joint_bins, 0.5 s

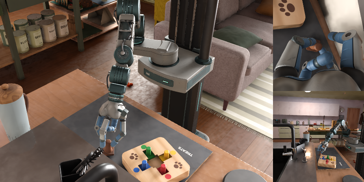R joints 68 -103 44 90 8 13 100, 623 136 848, 52 19 -83, 34 -94 0, 20, tips 0 -23 159, 48 0 158, 0 16 158, 23 0 98. Torso joints 564. Camera 1205 759 1712, -62 -51 -59, -64 77 0

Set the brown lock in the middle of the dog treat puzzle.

118 126 105 114 119 163 112 7 128 128 128 128 128 128 128 128 128 128 128 128 127
